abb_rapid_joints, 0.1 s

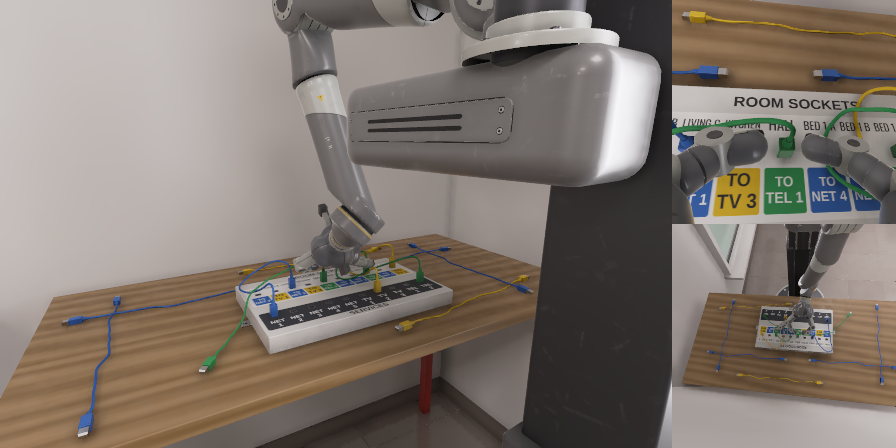R joints -10 73 -5 126 38 -85 120, 569 -29 86, 79 -16 -59, -14 -99 8, 24, tips 0 -25 158, 30 124 157, 0 23 160, -30 124 158. Torso joints 970. Base. Camera -218 405 404, 83 -50 -23, -52 -85 -1
MoveAbsJ [-10.1,73.2,-5.4,126.4,38.1,-84.7,120.4], vmax, fine, tool0;
g_MoveTo 24.2;
Set_thumb [0.0,-24.5,157.8];
Set_index [30.3,124.3,157.4];
Set_middle [0.0,23.0,160.1];
Set_ring [-30.3,123.8,157.8];
Set_torso [970.1];
Set_base [0.0,0.0,0.0];

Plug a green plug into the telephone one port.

MoveAbsJ [-13.2,66.2,-9.2,132.5,26.8,-82.1,116.0], vmax, fine, tool0;
g_MoveTo 22.4;
Set_thumb [0.0,-24.1,158.0];
Set_index [30.3,125.8,156.2];
Set_middle [0.0,22.4,160.1];
Set_ring [-30.3,125.6,156.1];
Set_base [-0.1,0.0,0.0];
